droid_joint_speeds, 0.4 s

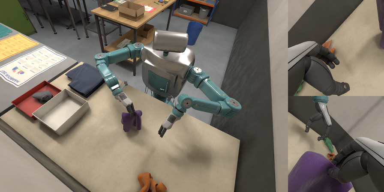R joints 102 33 -77 97 98 -38 -11, 583 26 964, 16 42 -89, 30 84 45, 5, tips 16 40 123, 20 59 125, 4 60 125. L joints 109 64 -80 125 64 -77 59, 546 245 932, 8 -1 -100, -99 8 -8, 50, tips 15 -14 124, 21 -79 125, 4 -79 125. Torso joints 156. Base. Camera 923 282 1684, -55 -29 -79, -54 84 7

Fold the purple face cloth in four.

[-0.24, 0.20, 0.13, 0.08, 0.15, 0.11, -0.31, 1.00, 0.000, 0.000, 0.000, 0.000, 0.000, 0.000, 0.000, 0.000, 0.000, 0.00, 0.00, 0.00, 0.00, 0.00, 0.00, 0.00, 0.48, 0.000, 0.000, 0.000, 0.000, 0.000, 0.000, 0.000, 0.000, 0.000, 0.000, 0.000, 0.000, 0.000]
